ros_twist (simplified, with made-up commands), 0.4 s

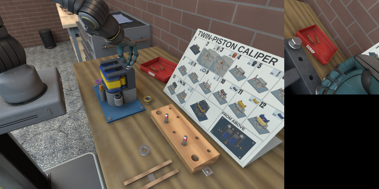R 437 -106 184, 0 0 -100, 96 28 0, 3, tips 15 31 103, 20 44 104, 5 49 105. Base. Camera 252 -620 457, 33 72 -62, 90 -44 -3

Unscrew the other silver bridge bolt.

twist: {linear: {x: 0.001, y: -0.002, z: 0.000}, angular: {x: -0.01, y: -0.01, z: 2.10}}
gripper: {position: 0.000}
thumb: {thumb_x: 0.000, thumb_y: 0.000, thumb_z: 0.000}
index: {index_x: 0.000, index_y: 0.000, index_z: 0.000}
middle: {middle_x: 0.000, middle_y: 0.000, middle_z: 0.000}
cmd_vel: {linear: {x: 0.000, y: 0.000}, angular: {z: 0.000}}
